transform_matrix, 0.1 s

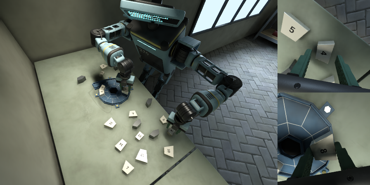R 446 72 71, 0 0 -100, -47 88 0, 45. L 453 476 49, 1 -1 -100, -13 99 -1, 51. Base. Camera 859 489 768, -51 -37 -78, -66 75 8
right matrix: -0.883 -0.470 -0.001 0.446 -0.470 0.883 0.004 0.072 -0.001 0.004 -1.000 0.071; gripper: 0.045
left matrix: -0.992 -0.125 0.015 0.453 -0.125 0.992 -0.012 0.476 -0.013 -0.014 -1.000 0.049; gripper: 0.051
base: 0.000 0.000 0.000

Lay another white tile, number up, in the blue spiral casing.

right matrix: -0.882 -0.471 -0.001 0.447 -0.471 0.882 0.005 0.070 -0.001 0.005 -1.000 0.066; gripper: 0.036
left matrix: -0.993 -0.121 0.015 0.453 -0.121 0.993 -0.013 0.476 -0.013 -0.014 -1.000 0.047
